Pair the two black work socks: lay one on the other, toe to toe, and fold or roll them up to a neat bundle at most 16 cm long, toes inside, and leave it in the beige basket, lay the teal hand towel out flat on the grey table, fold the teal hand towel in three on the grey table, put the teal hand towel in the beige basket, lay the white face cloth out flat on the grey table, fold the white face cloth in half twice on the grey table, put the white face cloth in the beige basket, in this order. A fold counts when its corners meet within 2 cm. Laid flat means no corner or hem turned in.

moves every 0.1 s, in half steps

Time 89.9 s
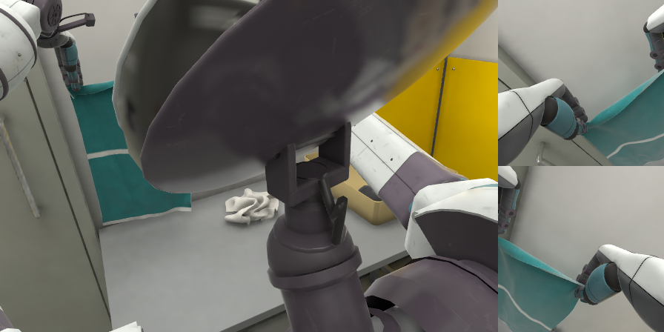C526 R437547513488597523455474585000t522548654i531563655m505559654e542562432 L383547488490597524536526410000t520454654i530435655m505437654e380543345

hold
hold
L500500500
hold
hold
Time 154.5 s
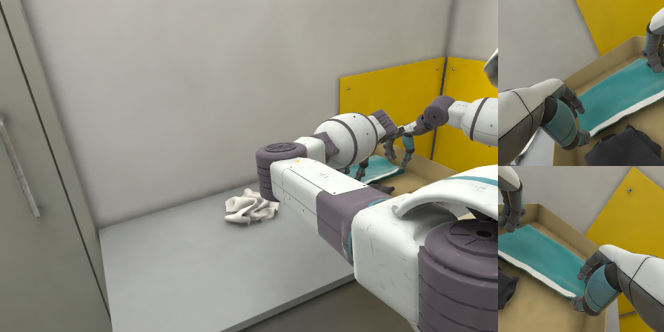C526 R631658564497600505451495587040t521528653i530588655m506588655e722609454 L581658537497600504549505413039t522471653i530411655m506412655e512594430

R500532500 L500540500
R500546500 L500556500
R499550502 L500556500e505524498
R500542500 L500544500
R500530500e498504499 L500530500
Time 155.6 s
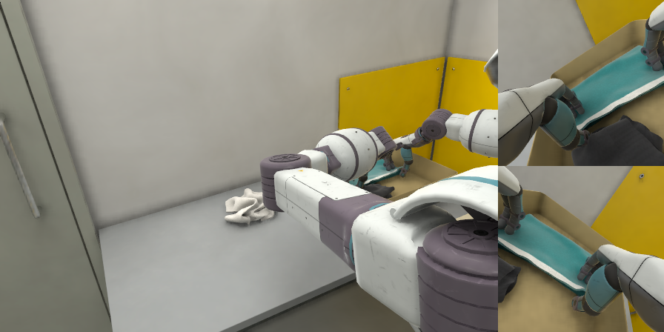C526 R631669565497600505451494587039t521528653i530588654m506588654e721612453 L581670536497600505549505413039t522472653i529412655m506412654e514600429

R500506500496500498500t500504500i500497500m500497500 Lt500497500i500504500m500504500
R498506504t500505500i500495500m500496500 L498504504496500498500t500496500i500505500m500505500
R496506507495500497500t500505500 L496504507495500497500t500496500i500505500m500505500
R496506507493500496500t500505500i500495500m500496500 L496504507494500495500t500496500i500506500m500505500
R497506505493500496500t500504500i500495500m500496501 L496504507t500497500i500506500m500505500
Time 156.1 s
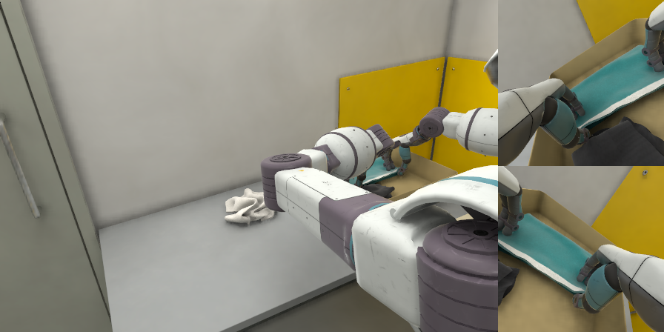C526 R630669566499600502451497587028t522534653i530583655m506583654e719612455 L580670537499600502549502413029t522467653i529418655m506418654e515600429

R497506505493500496500t500504500i500495500m500496501 L495504506495500497500t500497500i500506500m500505500
R497506505493500496500t500504500i500495500m500496501 L497504505493500496500t500497500i500506500m500505500
R497506505493500496500t500504500i500495500m500495500 L497504505493500496500t499496500i500506499m500504500
R496508507493500496500t500504500i500495500m500495500 L496504507495500497500i500506499m500504500
R496508507494500495500t500504500i500494500m500495500 L496504507495500497500t500496500i500506500m500504501
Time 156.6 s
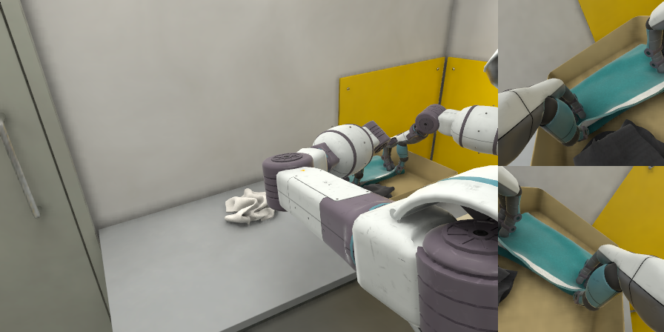C526 R630668567501600498451502587016t522539653i530576655m506576654e716613457 L580670539501600498549498413017t521463653i529426654m506425654e516600430

R496506507494500495500t499505500i500494500m500495500 L496504507495500497500t500496500m500504501
R497506505t499505500i500494500m500496500 L496504507493500496500t500495500i500505500m500504500
R497508505495500497500t500505500i500494500m500496501 L497504505493500496500t500495500i500506500m500505500
R497508505493500496500t500506499i500493499m500496500 L497504505495500497500t500494500i500506500m500505500
R496508507493500496500t500506499i500493499m500495500 L496504507495500497500t500494499i500507499
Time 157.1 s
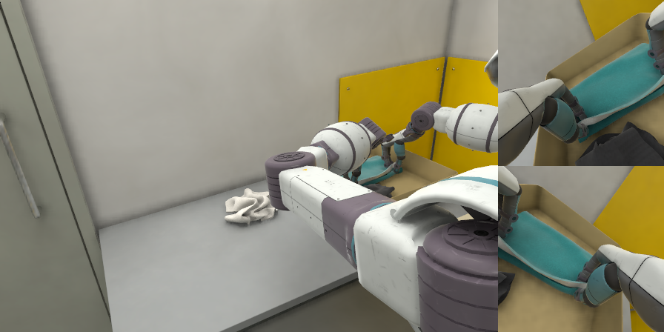C526 R629668568503600494451507587005t521544654i530569655m506571655e712613460 L579670540503600494549493413007t521459654i530431656m506431654e517600430

R496508507493500496500t500506500i500493500m500495500 L496506507495500497500t500493500i500508499m500505500
R497508505t500502499i500493499m500495500 L496506507t501498500i500507499m500505500
Rm500495500 L498504504498500499500t501500500m500505500
R499502502m500494500 L499498502t502491497i500506498m500502499
R498490504t501505499i500498500m500497500 L498486504t503477493i499513495m501505497
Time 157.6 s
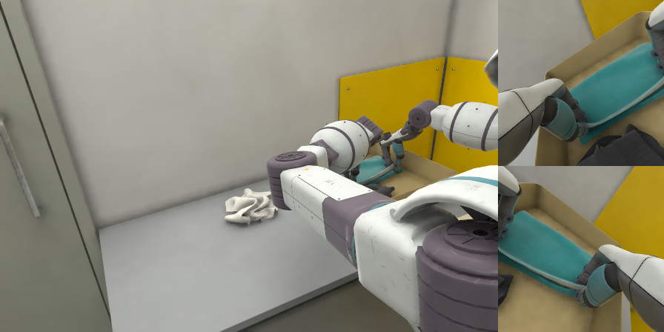C526 R628668569505600491451510587002t521541654i530563655m506564655e709613461 L578670541505599491549490413000t521458654i530439655m506438654e518600431

R497478505t502518495i499491496m500497497 L496476507t504465487i499520491m501508495
R496472507t503530490i499482493m501493495 L496470507t505461484i499522489m501509495
R496474507t504539484i498476489m501490494 L497474505i499523489e498482504
Le499486502
hold
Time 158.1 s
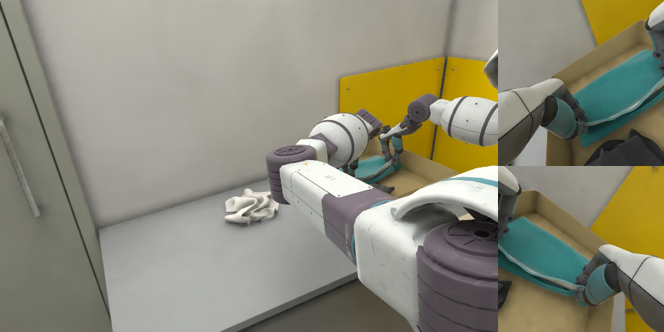C526 R628663570505599491451510587000t522545654i531562655m507562653e708611463 L578664542505599491549490413000t520454654i530437655m506438653e518597431

hold
Rt504537484m500491495
Ri497477489
hold
R502506496
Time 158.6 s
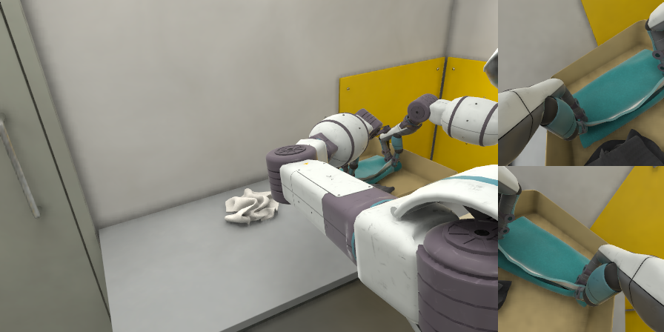C526 R628663570505599491451510587000t521545654i530562655m505561653e708611463 L578664542505599491549490413000t520454654i530437655m506438654e518596431

R504516493
R504526491
R504528491
R504522491t504533486i498479490m501493496
R504514493t502518493i499496498m501502499
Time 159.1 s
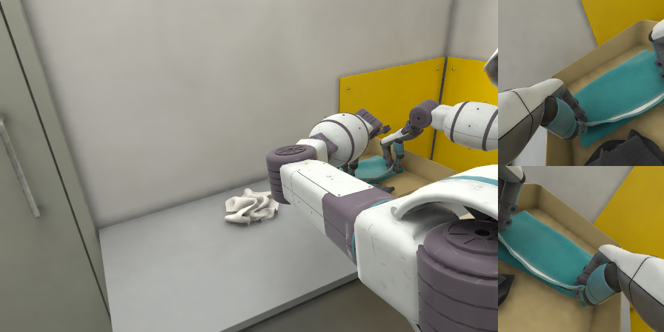C526 R629667569505600491451510587000t522546654i530563655m505561653e710613461 L578664542505599491549490413000t520454654i530437655m506438654e518596431

R503508495t500501498i499508499m500511501
R503508495t500494500i499509499m500514502
R503506495t500492500i500512499m500513502
Rt500491501i500511500m500511502
R504502497t500496500i500510500m500509502
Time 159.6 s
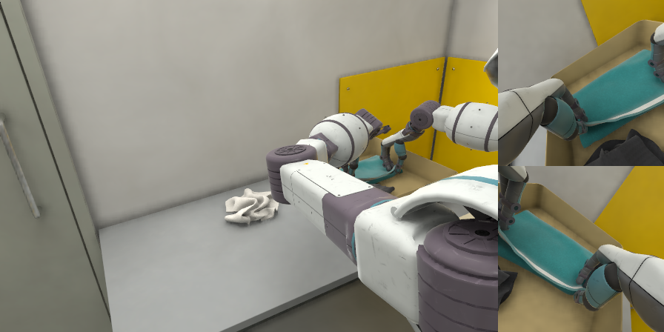C526 R629668567505600491451510587017t521539653i530577654m506576654e711613460 L578664542505599491549490413000t520454654i530437655m506438654e518597431

R503504495t500499500
Rt500501500
Ri500501501
R500500500t500501500m500502501
R500494500i500499501m500501501
